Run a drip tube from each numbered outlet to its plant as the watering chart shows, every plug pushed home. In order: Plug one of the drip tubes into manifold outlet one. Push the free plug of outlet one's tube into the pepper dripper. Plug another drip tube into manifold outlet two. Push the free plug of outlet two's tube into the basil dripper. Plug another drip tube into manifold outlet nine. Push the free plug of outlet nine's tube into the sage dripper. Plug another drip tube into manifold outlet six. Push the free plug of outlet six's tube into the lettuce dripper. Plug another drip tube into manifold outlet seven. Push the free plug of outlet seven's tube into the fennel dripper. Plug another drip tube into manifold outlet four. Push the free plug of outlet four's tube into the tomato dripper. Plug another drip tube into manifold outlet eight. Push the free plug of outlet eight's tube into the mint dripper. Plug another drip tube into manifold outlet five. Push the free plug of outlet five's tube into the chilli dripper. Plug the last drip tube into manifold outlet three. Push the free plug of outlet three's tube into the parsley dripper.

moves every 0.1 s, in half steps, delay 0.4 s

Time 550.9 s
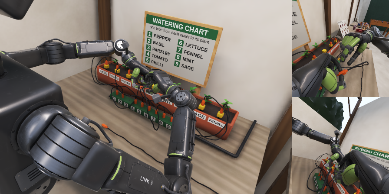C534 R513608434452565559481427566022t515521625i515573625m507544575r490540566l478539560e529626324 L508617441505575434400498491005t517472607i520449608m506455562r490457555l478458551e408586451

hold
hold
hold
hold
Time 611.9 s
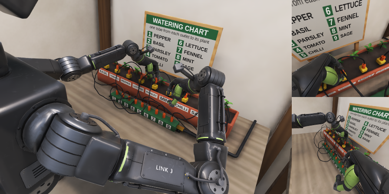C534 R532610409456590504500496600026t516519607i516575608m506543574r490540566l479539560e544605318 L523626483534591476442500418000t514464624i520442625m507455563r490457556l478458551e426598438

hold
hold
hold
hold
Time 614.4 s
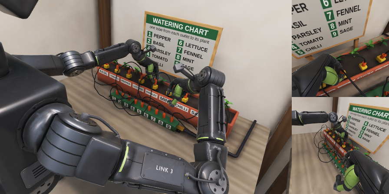C534 R532610409456590504500496600026t516519607i516575608m506543574r490540566l479539560e544605318 L523629483529591469442490419000t514464624i520442625m507455563r490457556l478458551e430592437

L495510498t504477491i500521490
L495516498t505472488i501526487
L492524497t505471487i502527487
L490528495
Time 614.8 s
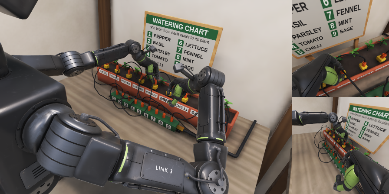C534 R532610409456590504500496600026t516519607i516575608m506543574r490540566l479539560e544605318 L523629483529591469442490419000t514464624i520442625m507455563r490457556l478458551e430592437

L490530497
L490532497
L494522496
R498498501 L492512497
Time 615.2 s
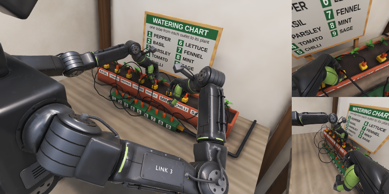C534 R532610409456590504500495600026t516519607i516575608m506543574r490540566l479539560e544605318 L523630483530590469442491419000t513464624i516443625m507455563r490457556l478458551e430593438

L495506498
L496500500
hold
L495500498
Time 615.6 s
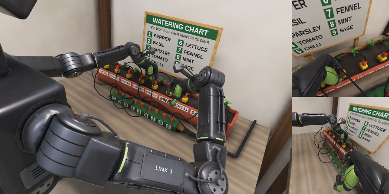C534 R532610409456590504500496600026t516519607i516575608m506543574r490540566l479539560e544605319 L523631483530590469442491419000t514463624i517442625m507455563r490457556l478458551e430593437

hold
hold
L493498498t505473489i504525488
L493494498t505475490i504524489
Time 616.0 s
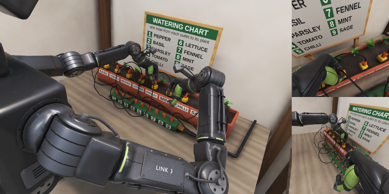C534 R532610409456590504500496600026t516519607i516575608m506543574r490540566l479539560e544605318 L523631483528591469442490419000t513463624i517442625m507455563r490457556l478458551e431592437

Lt504476491i503523490
L495494498t505477491i504522491
Lt504478491i503521491
L495494498
hold
Lt504480492i498521491
hold
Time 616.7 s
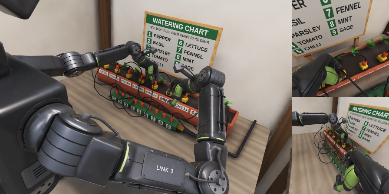C534 R532610409456590504500496600026t516519607i516575608m506543574r490540566l479539560e544605318 L523630483528591469442490419000t513463624i515441625m507455563r490457556l478458551e430592437

hold
hold
hold
hold
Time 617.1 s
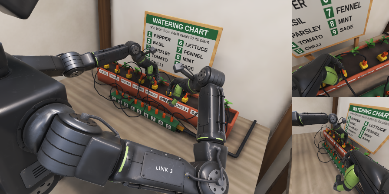C534 R532610409456590504500496600026t516519607i516575608m506543574r490540566l479539560e544605318 L523630483528591469442490419000t510461623i521442626m507455563r490457556l478458551e430592437

L494496500
hold
hold
hold
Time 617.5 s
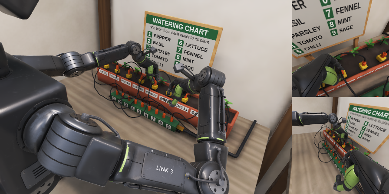C534 R532610409456590504500496600026t516519607i516575608m506543574r490540566l479539560e544605318 L523630483528591469442490419000t509461623i519442626m507455563r490457556l478458551e430592437

hold
hold
Li501520491
Lt507485495i500517493m500500501r500500501l500500501
